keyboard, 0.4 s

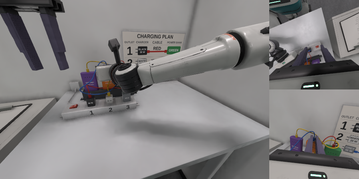R -136 95 446, -48 7 88, 88 0 48, 11. L -229 47 247, 0 100 0, -100 0 -5, 59. Base. Head -3 26. Camera 263, 0 44 90, 100 0 0

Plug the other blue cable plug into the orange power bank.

R> f9 k1 l1 x11
